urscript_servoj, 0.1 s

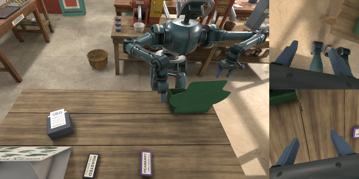R joints 105 45 -90 72 100 -91 -62, 573 -286 215, 15 14 -98, 99 0 15, 70. L joints 120 62 -109 129 -79 85 -116, 360 233 145, 8 0 -100, 0 -100 0, 70. Torso joints 312. Base. Camera 1074 -519 828, -67 11 -73, 11 99 5
servoj([1.8352, 0.7882, -1.5759, 1.2616, 1.7514, -1.5963, -1.0866]) # right
rq_move(94) # right
servoj([2.0879, 1.0875, -1.9085, 2.2459, -1.3822, 1.4848, -2.0295]) # left
rq_move(93) # left
set_torso([0.312])
set_base([0.000, 0.000, 0.0000])

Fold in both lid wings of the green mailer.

servoj([1.8386, 0.7881, -1.5764, 1.2696, 1.7496, -1.5971, -1.0776]) # right
servoj([2.0888, 1.0958, -1.9088, 2.2498, -1.3834, 1.4850, -2.0330]) # left
rq_move(92) # left
set_base([-0.005, 0.009, -0.0017])
